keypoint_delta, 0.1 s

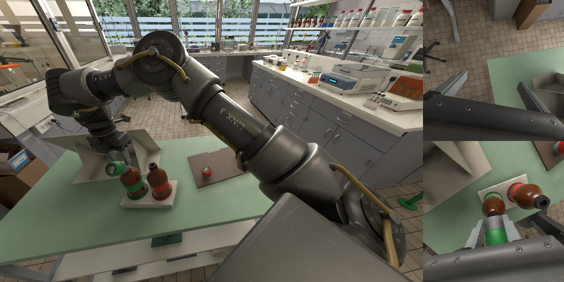R -333 381 363, 0 100 0, 99 0 -13, 39. L -735 267 108, -38 92 9, 24 0 97, 110. Head -39 38. Camera 616, 0 62 78, 100 0 0

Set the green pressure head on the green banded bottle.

R500500500504500501495500502 L503502500499499500497498501
